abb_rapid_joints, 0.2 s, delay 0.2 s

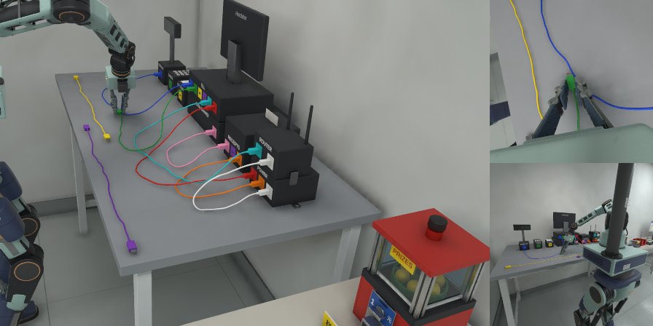R joints 44 67 62 115 -59 34 -42, 468 150 877, 2 43 -90, 100 -2 1, 17. Torso joints 419. Base. Camera 163 -1550 1547, 40 80 -46, 91 -41 8
MoveAbsJ [44.2,67.1,62.0,115.1,-58.5,34.4,-41.7], vmax, fine, tool0;
g_MoveTo 16.9;
Set_torso [418.7];
Set_base [0.0,0.0,0.0];

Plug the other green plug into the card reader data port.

MoveAbsJ [49.3,66.9,64.8,115.8,-57.0,37.9,-45.4], vmax, fine, tool0;
g_MoveTo 0.0;
Set_torso [417.8];
Set_base [0.0,-0.2,0.0];
